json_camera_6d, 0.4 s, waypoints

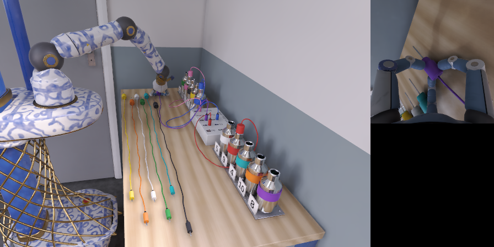R -172 -194 1513, -20 36 91, 14 93 -34, 28, tips 0 -24 131, 19 9 131, -19 10 131. Base. Camera 559, 6 -88 -47
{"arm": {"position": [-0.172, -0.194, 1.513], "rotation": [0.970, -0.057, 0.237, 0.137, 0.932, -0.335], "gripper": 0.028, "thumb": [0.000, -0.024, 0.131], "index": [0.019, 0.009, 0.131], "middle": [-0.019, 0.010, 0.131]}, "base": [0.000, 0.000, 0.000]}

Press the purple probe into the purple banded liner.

{"arm": {"position": [-0.170, -0.210, 1.501], "rotation": [0.970, -0.057, 0.238, 0.137, 0.932, -0.337], "gripper": 0.012, "thumb": [0.000, -0.019, 0.129], "index": [0.011, 0.006, 0.127], "middle": [-0.010, 0.005, 0.126]}, "base": [0.000, 0.000, 0.000]}
